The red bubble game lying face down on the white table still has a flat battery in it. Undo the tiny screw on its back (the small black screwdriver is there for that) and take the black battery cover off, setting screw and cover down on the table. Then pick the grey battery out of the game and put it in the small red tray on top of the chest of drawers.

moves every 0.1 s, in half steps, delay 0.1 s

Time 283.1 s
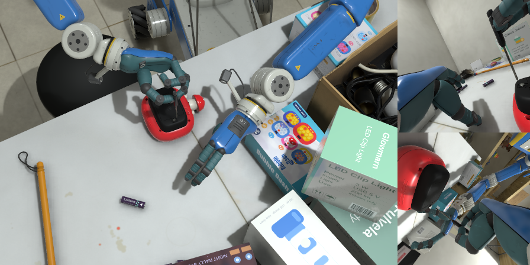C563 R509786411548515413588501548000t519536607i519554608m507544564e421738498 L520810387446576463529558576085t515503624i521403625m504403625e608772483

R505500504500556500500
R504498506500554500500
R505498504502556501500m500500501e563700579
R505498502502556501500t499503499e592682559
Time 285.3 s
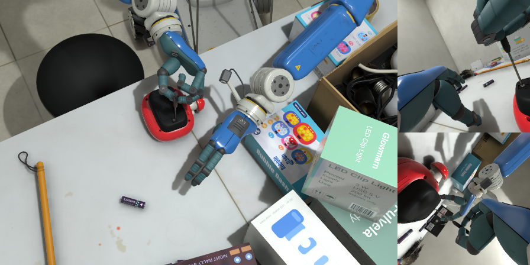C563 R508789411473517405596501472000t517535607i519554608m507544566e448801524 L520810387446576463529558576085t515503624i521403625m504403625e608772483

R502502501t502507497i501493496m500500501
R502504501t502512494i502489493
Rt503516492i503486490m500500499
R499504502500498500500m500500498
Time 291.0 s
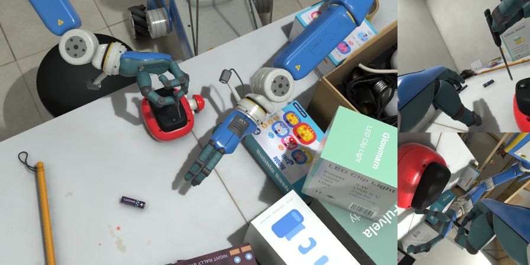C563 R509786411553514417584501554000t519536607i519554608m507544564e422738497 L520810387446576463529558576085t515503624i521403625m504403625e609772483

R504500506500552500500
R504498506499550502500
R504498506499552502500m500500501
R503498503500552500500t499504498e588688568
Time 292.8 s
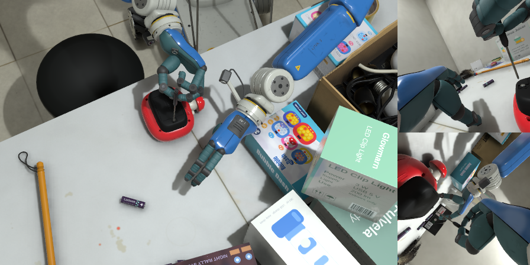C563 R508788412473514405596501473000t518536607i519554608m507544566e450802526 L520810387446576463529558576085t515503624i521403625m504403625e608772483

R503506503
R501504503
R501502503
hold
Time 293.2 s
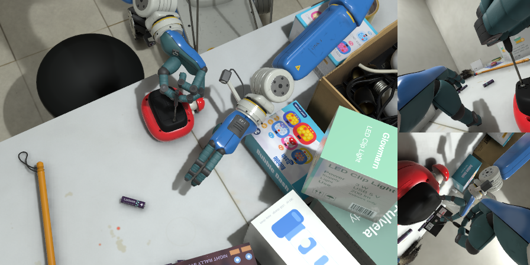C563 R508789412473514405596501473000t518536607i519554608m507544566e450803527 L520810387446576463529558576085t515503624i521403625m504403625e608772483

hold
hold
hold
R502500501t500507496i501493495m500500501
R502504501t501512493i502489492
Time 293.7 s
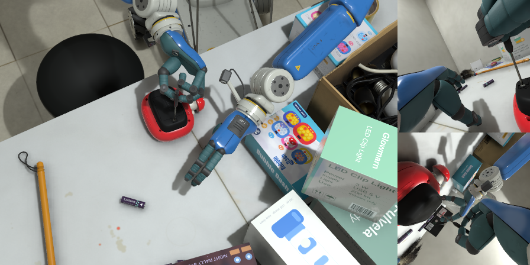C563 R508790412473514405596501473000t518536607i519554608m507544566e450803527 L520810387446576463529558576085t515503624i521403625m504403625e608772483

Rt502516491i503486490m500500499
R501502503502498501500m500500498
R499502502502486501500m500500497
R497500503500470500500m500501498
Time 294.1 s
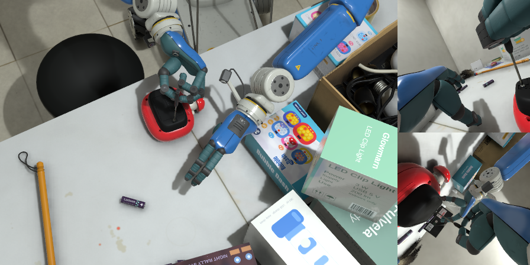C563 R509790413474514404597501474000t516536607i519554608m507544565e450802527 L520810387446576463529558576085t515503624i521403625m504403625e608772483

R494500504500462500500
R492500503500460500500
R495500502500460500500
R496500500500458500500
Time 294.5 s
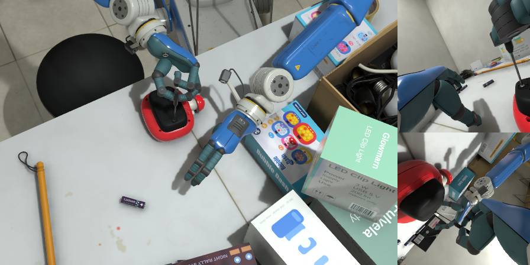C563 R508790413499514401600501499000t516536607i519554608m507545563e433786523 L520810387446576463529558576085t515503624i521403625m504403625e608772483

R497500501500460500500
R496500500502460501500
R496500500502460501500
R494498499500460500500
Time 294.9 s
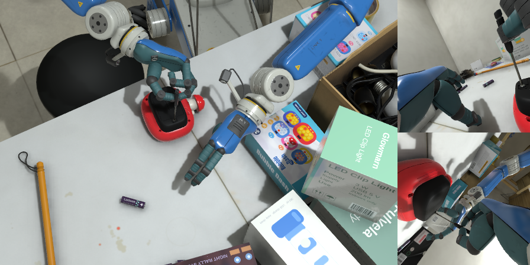C563 R509790413527514405596502527000t516536607i519554608m507545563e421759512 L520810387446576463529558576085t515503624i521403625m504403625e608772483

R494498499500460500500
R494498499500460500500
R494498499500460500500
R494498499500460500500
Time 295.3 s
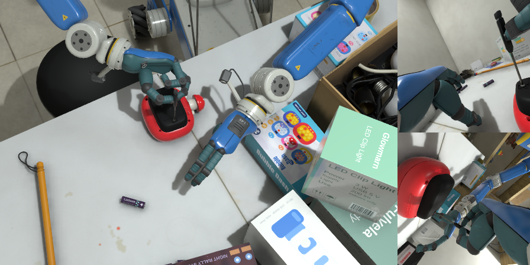C563 R509790413552514415585501552000t516536607i519554608m507545563e421743500 L520810387446576463529558576085t515503624i521403625m504403625e608772483

R494498499502460501500
R496500498502460501500
R498500499500460500500
R498500499500460500500
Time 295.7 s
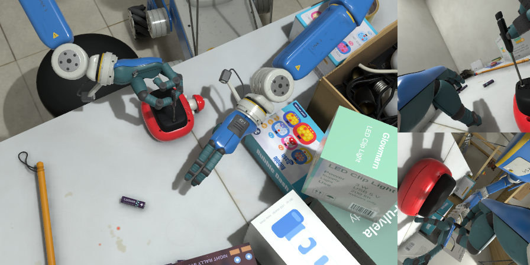C563 R508790413573514433567501574000t516536607i519554608m507545563e424743492 L520810387446576463529558576085t515503624i521403625m504403625e608772483

R499500497499460502500
R499500497499460502500
R499500497500460500500t505516491
R499500497502460501500
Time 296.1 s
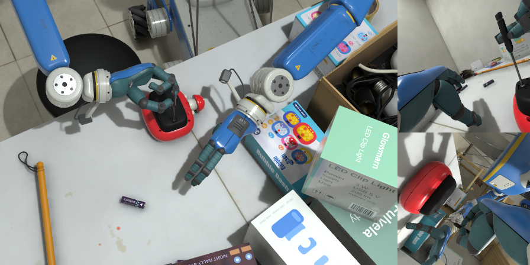C563 R508790414589514456544502590000t516536607i519554608m507545563e429748484 L520810387446576463529558576085t515503624i521403625m504403625e608772483

R500500496500460500500
R502500496500462500500
R503500497500462500500
R503500497500462500500
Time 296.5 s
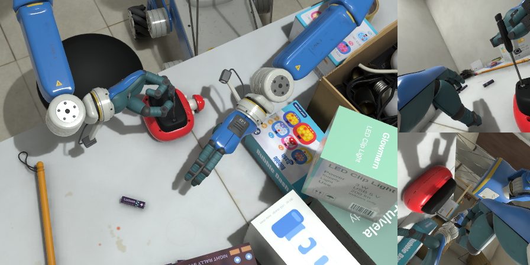C563 R508790414597515482518501598000t516536607i519554608m507545563e438754473 L520810387446576463529558576085t515503624i521403625m504403625e608772483

R503500499500474500500
hold
hold
hold
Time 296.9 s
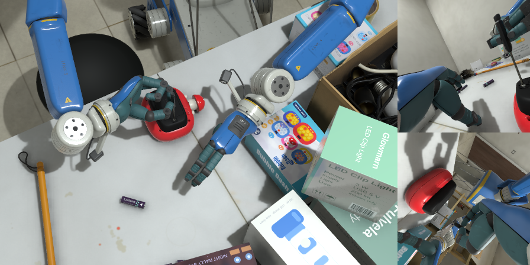C563 R508790414599515497503501600000t516536607i519554608m507545563e446756466 L520810387446576463529558576085t515503624i521403625m504403625e608772483

hold
R504496502
R504494502
R503492503
R501492503
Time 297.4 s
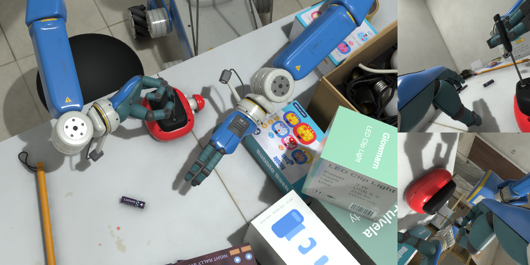C563 R508790413599515497503501600000t517536607i519554608m507545563e446756466 L520810387446576463529558576085t515503624i521403625m504403625e608772483

hold
hold
hold
R503490503t502514491i502488492
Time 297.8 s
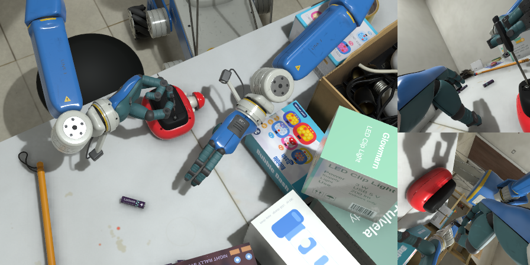C563 R508790413599515497503501600000t519536607i519554608m507545563e446756466 L520810387446576463529558576085t515503624i521403625m504403625e609772483

R503486503t502511493i502490494m500500499
R503484503500506500500t501509495i501492495
R503488503500516500500t501508496i501493496
R502492505500534500500t500506497i501494497e452482544
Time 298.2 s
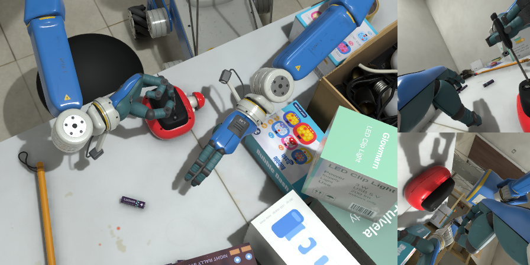C563 R508788413599515495505501600000t520536607i519554608m507545562e445755467 L520810387446576463529558576085t515503624i521403625m504403625e609772483

R501494507501552498500i501495497e432466564
R502496510503572499500t500505497
R507496510503586499500i501496497m500500501
R509492509503594499500
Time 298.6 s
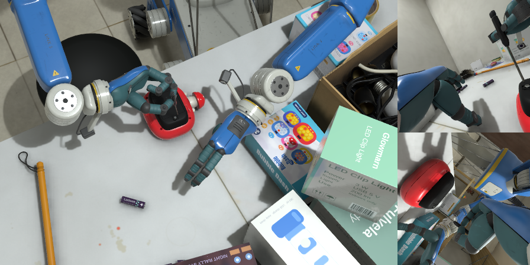C563 R508788413592514463537500593000t520536607i519554608m507545562e432748479 L520810387446576463529558576085t515503624i521403625m504403625e609772483

R510494507503596499500t499504498i501496498m500499502
R507498508504586502500
R506502507503568503500
R506500505504556502500m499500501
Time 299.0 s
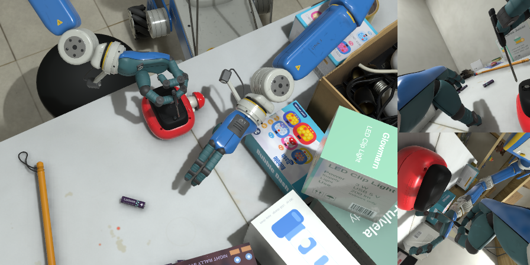C563 R509787412552515416585498553000t519536607i519554608m507544564e422738497 L520810387446576463529558576085t515503624i521403625m504403625e609772483

R506500505502550501500
R506498505502550501500m500500501
R505498504502550501500m500500501e556700584
R504496502502550501500e585688569
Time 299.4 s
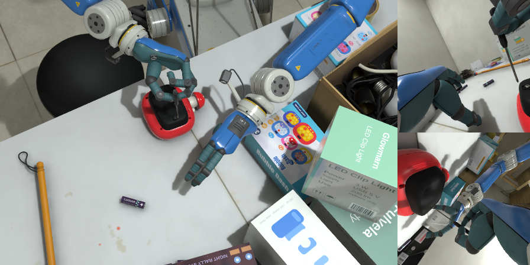C563 R509788412518518403598499518000t519536607i519554608m506544565e421761512 L520810387446576463529558576085t515503624i521403625m504403625e609772483

R504496500502550501500e600656545
R506498501500546500500
R506498501500540500500
R504496502501526498500
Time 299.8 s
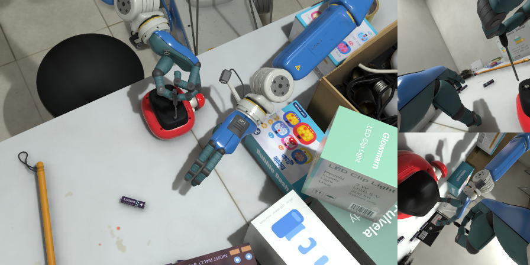C563 R508787412485518403599499484000t519536607i519554608m506544565e440794523 L520810387446576463529558576085t515503624i521403625m504403625e608772483

R504496502501512498500
R501498503500504500500
hold
hold
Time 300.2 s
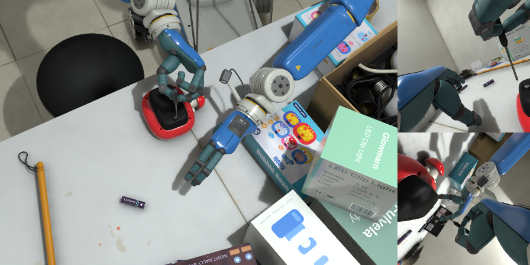C563 R508787412473519406596498472000t519536607i519554608m506544565e450802524 L520810387446576463529558576085t515503624i521403625m504403625e608772483

hold
hold
R499500506
R500502511
R500502511
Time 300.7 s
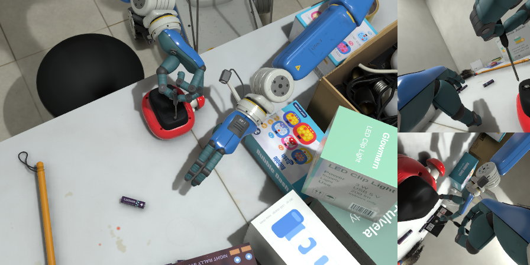C563 R507788412473519406596499472000t519536607i519554608m506544565e449802525 L520810387446576463529558576085t515503624i521403625m504403625e608772483

R500504509
R500504504
R501504503
R501502503
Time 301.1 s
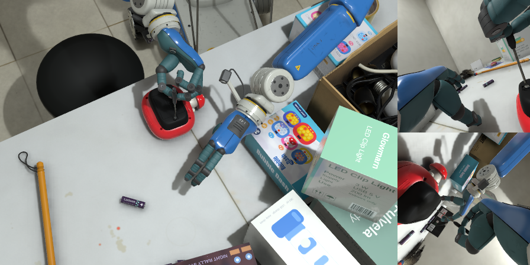C563 R507789413473519406596499472000t519536607i519554608m506544565e449802527 L520810387446576463529558576085t515503624i521403625m504403625e608772483

hold
hold
Rt499503498i501496497
hold
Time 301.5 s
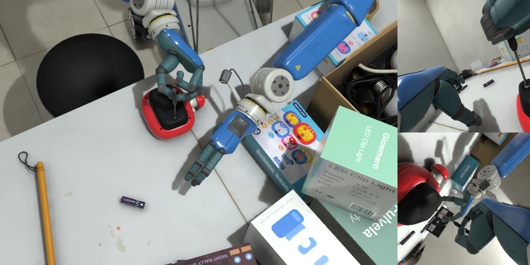C563 R507790413473519406596499472000t519536607i519554608m506544565e450802528 L520810387446576463529558576085t515503624i521403625m504403625e608772483

hold
R502502501t500508496i501492495m500500501
R501506503t501514492i502487491
R501506503t502519488i503483487m500500499
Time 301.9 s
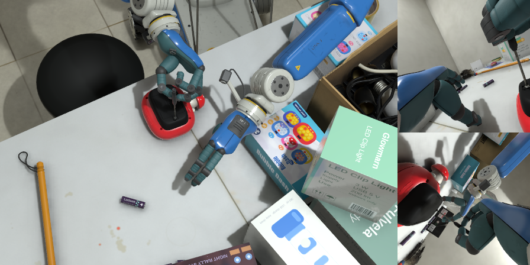C563 R507790413473519405596498472000t518536607i519554608m506544566e450802528 L520810387446576463529558576085t515503624i521403625m504403625e608772483

R501504503502498501500m500500498
R500502500502486501500
R497502501500470500500m500501498
R495502502500462500500
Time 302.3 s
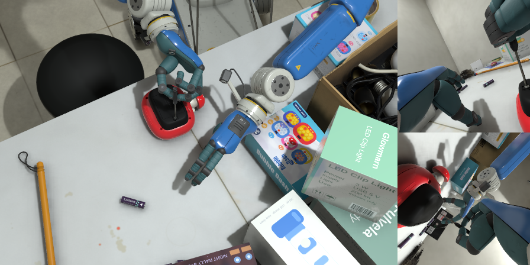C563 R508791413479519404598499479000t516536607i519553608m506544564e447800527 L520810387446576463529558576085t515503624i521403625m504403625e608772483

R493502501500460500500
R496502500502460501500
R497500501502458501500
R497500501500458500500
